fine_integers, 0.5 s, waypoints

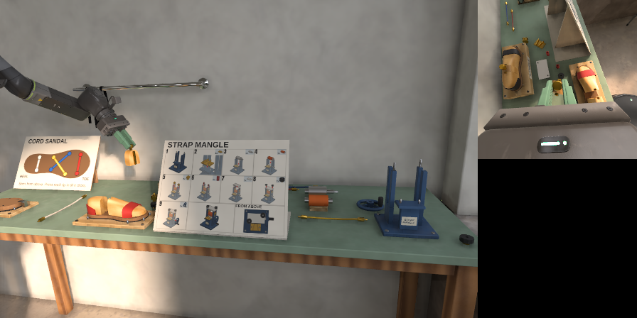R 648 -410 238, -13 -62 -77, -98 18 1, 19. Base. Camera -409 -1003 458, 95 17 -25, 16 -99 -5
64757,-40963,23801,16286,-19552,5731,1850,0,0,0

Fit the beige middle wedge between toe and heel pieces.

49680,-31007,18148,20483,-16512,7025,14,-2,3,0
